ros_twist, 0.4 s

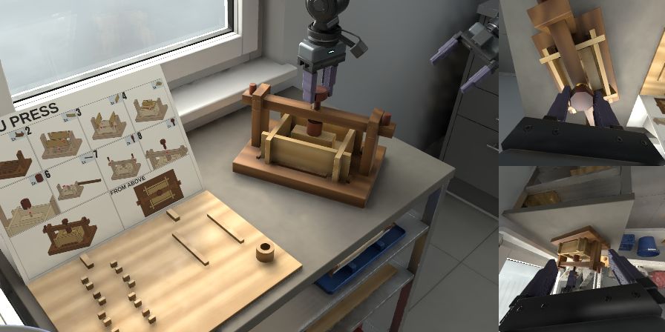R 308 -234 199, 14 74 -66, -95 -9 -29, 94. L 369 107 200, 0 0 -100, -14 99 0, 43. Base. Camera -453 725 756, 70 -38 -60, -47 -88 2

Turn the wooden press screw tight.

right_twist: {linear: {x: 0.000, y: 0.000, z: 0.000}, angular: {x: 0.00, y: 0.00, z: 0.00}}
right_gripper: {position: 0.094}
left_twist: {linear: {x: 0.000, y: 0.000, z: 0.000}, angular: {x: 0.00, y: 0.00, z: -0.13}}
left_gripper: {position: 0.035}
cmd_vel: {linear: {x: 0.000, y: 0.000}, angular: {z: 0.000}}
